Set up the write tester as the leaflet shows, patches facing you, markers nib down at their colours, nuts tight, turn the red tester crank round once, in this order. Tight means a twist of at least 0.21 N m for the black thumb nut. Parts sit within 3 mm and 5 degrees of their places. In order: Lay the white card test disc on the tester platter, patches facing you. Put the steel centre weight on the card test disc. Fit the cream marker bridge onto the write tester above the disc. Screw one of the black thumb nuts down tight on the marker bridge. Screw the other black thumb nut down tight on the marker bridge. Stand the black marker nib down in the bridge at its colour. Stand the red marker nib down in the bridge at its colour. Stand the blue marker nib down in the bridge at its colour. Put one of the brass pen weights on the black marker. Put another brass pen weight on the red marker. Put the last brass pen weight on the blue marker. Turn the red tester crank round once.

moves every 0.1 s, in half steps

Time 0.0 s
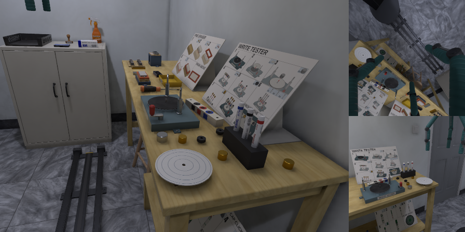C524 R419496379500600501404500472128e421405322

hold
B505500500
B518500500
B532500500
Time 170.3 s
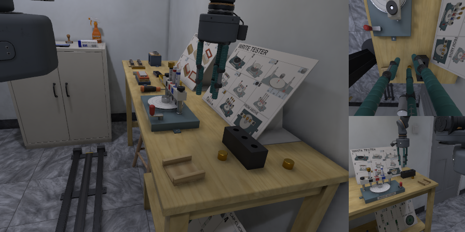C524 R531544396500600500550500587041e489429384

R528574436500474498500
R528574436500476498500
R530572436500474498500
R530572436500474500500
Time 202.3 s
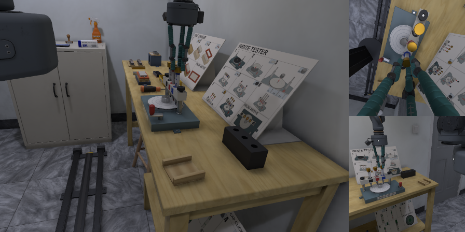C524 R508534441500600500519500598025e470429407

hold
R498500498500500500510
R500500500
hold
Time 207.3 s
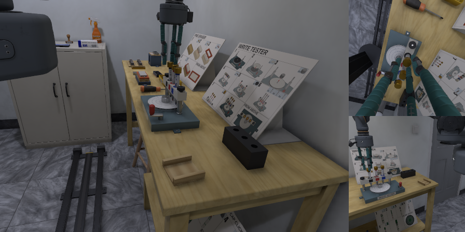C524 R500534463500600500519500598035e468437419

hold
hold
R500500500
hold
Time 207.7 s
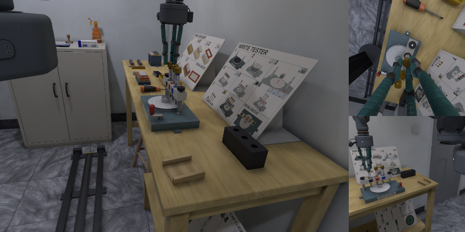C524 R500534463500600500519500598026e468437419

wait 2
R500500500500500500496
R505500497
R507498495
R507498495
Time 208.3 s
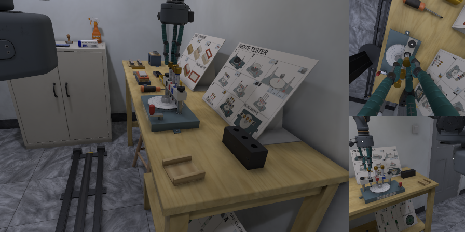C524 R501534463500600500519500598025e468437419

hold
hold
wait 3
R502500500
hold
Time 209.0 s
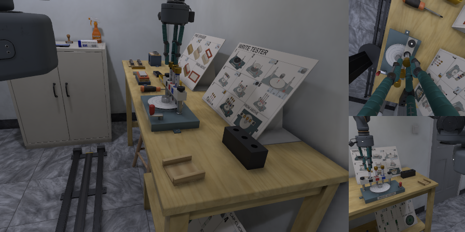C524 R501534463500600500519500598025e469437419

R500500500500500500510
hold
hold
hold
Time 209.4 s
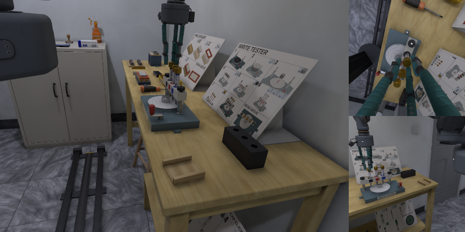C524 R501534463500600500519500598035e469437419

R500496500
R500478500
R503458496500500500525
R510438479
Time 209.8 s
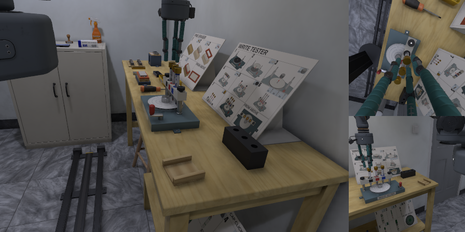C524 R502529462500600500519500598035e468435418

R520428461
R528434446500500500500
R535448435
R538470428e508472455
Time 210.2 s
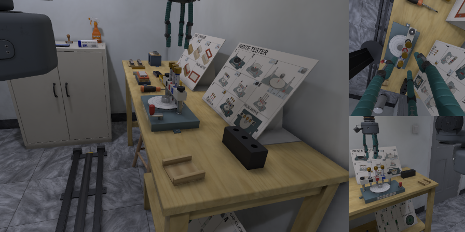C524 R507515451501600501519499598060e469424409

R538488428
R523498453
hold
hold
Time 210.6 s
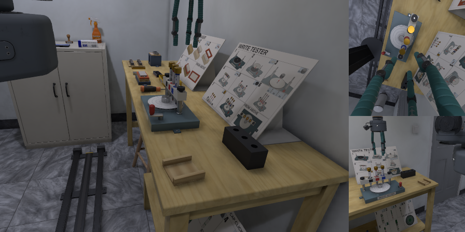C524 R513513441500600501519499598060e471421403

hold
hold
hold
R490530498500500500475
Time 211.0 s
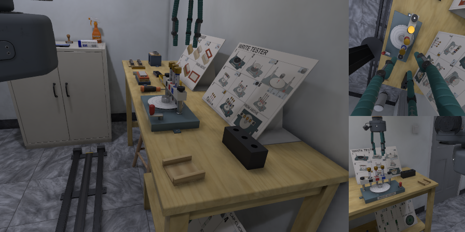C524 R513513441500600500519500598060e471422403

R480560496
R476570498
R478566498
R486560497
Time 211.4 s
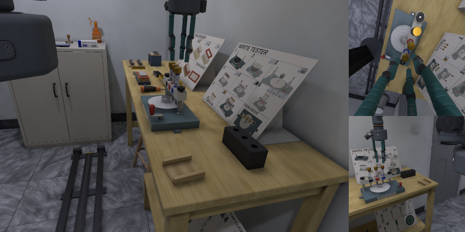C524 R508528441500600500519500598038e470425406

R496548499
R500528500
R500508500
hold
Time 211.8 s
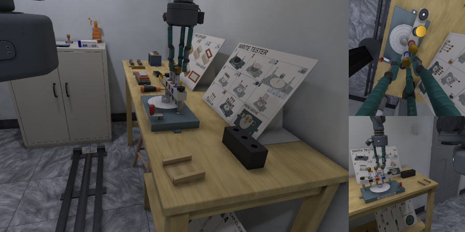C524 R508534440500600500519500598035e470428407

R500498500500500500487
R500500500
hold
hold
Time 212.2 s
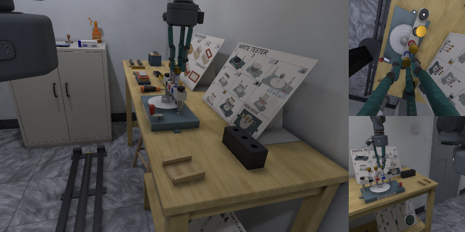C524 R508534440500600500519500598025e470428407

hold
hold
R500500502500500500496
R500498502
R499498504
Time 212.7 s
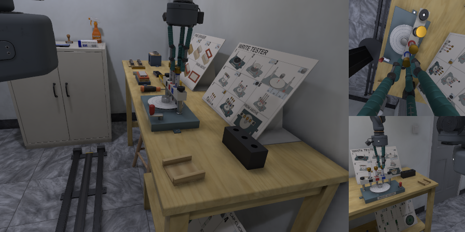C524 R507534441500600500519500598025e470428407

hold
hold
R500498500
hold
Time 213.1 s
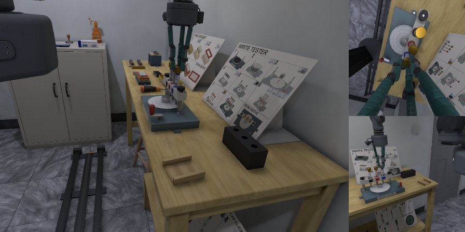C524 R507534441500600500519500598025e470428407

hold
hold
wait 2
R500500502
R500500502500500500510
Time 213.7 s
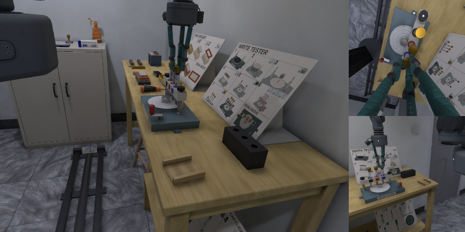C524 R507534441500600500519500598025e470428407

hold
hold
hold
R500496498
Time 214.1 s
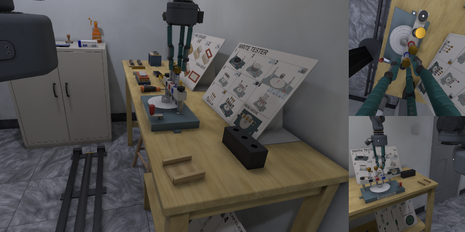C524 R507534441500600500519500598035e470428407

R500478500
R500458500500500500525
R504438499
R511430498
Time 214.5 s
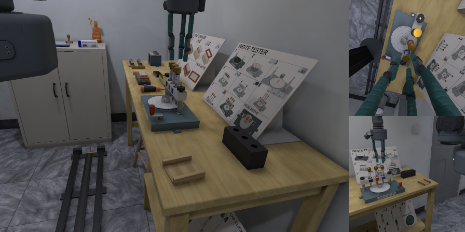C524 R508523441501600500519500598042e469424405

R522434500
R533444500
R522468500
hold
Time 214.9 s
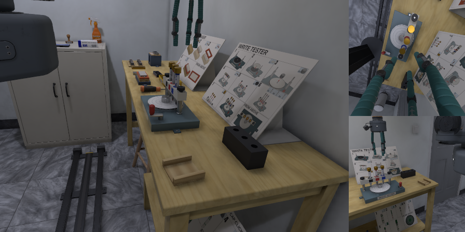C524 R513513441500600500519500598060e471421403

hold
hold
hold
hold
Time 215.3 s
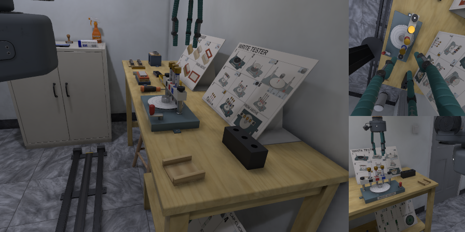C524 R513514441500600500519500598060e471421403

hold
R500500500
hold
hold
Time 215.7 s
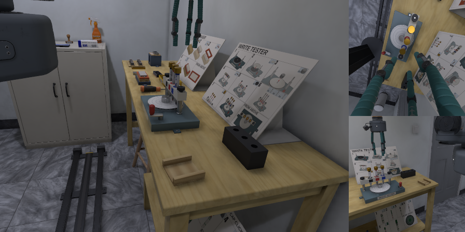C524 R513514441500600500519500598060e471421403

hold
hold
hold
hold
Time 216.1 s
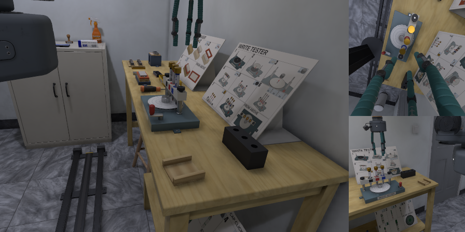C524 R513514441500600500519500598060e471421403

done
